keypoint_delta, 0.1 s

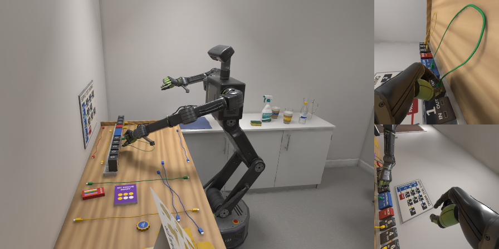R -174 455 2021, -83 43 -35, -7 -71 -70, 8, tips 15 31 125, 16 63 126, 6 43 74, -10 40 66, -21 39 60. L -375 727 1553, -72 70 1, 5 7 -100, 0, tips 14 -39 124, 16 -63 125, 7 -45 63, -10 -43 56, -22 -42 51. Base. Camera 781, 1 35 94, 100 -3 0

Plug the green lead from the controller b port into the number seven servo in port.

R500500500500497497501503503t500500500i500500500m500500500r500500499l500500500 L496500498500500496499500505t501489496i501512496m500500500r499500500l501501501 B500500500
